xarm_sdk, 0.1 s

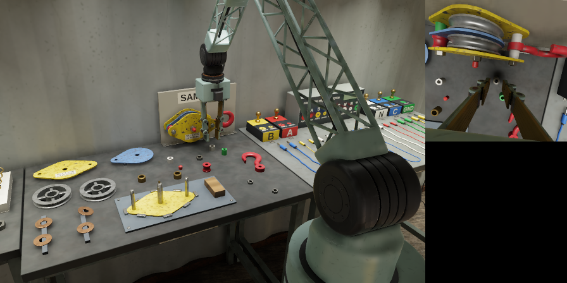R -38 -834 75, 0 0 -100, -100 0 0, 38. Camera 520 376 694, -38 -82 -44, -91 42 1
arm.set_servo_cartesian([-37.8, -834.0, 75.2, 179.9, -0.1, -89.9])
arm.set_gripper_position(186)

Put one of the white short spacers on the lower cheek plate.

arm.set_servo_cartesian([-38.6, -832.9, 53.5, 179.9, 0.0, -89.9])
